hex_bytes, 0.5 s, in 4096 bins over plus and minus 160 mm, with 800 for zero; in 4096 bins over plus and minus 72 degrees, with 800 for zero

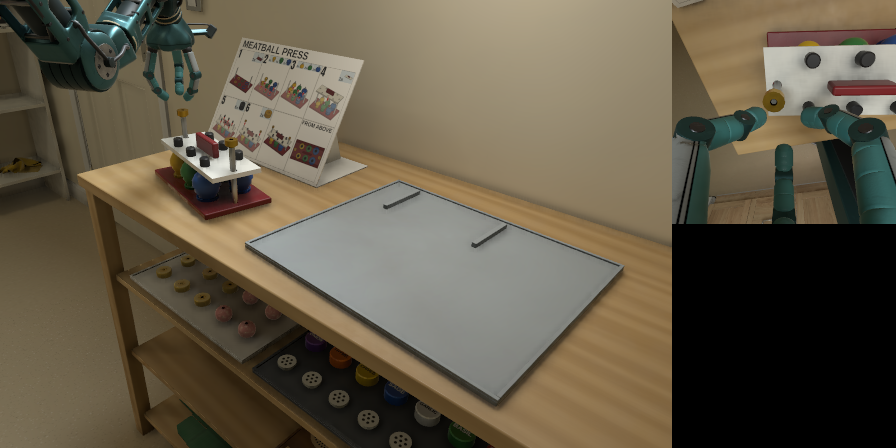R -337 274 1109, 0 100 3, 10 2 -99, 37, tips 0 -27 153, 23 13 153, -23 13 152. Base. Camera 468, 2 47 88, 100 -3 0

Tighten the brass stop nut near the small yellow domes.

6EBBC665686F7FD7E59898007A480085882F8007AA82F800800800800
